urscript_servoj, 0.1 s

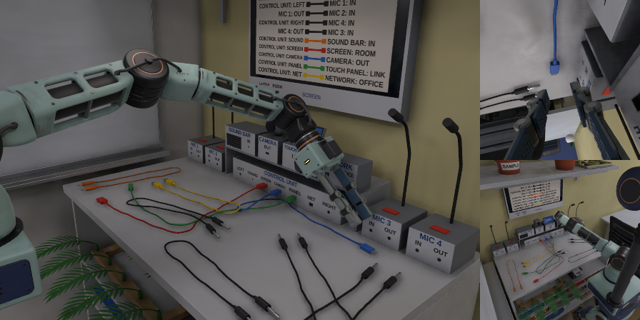R joints -18 78 -52 50 7 55 84, 731 -204 901, 11 -69 -71, 99 14 2, 36. Torso joints 368. Base. Camera -4 -707 1309, 59 74 -32, 78 -62 0
servoj([-0.3202, 1.3619, -0.9080, 0.8732, 0.1282, 0.9680, 1.4608])
rq_move(188)
set_torso([0.368])
set_base([0.000, 0.000, 0.0000])

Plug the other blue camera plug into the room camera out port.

servoj([-0.3033, 1.3814, -0.9047, 0.8437, 0.1289, 0.9786, 1.4630])
set_base([0.000, 0.000, -0.0002])
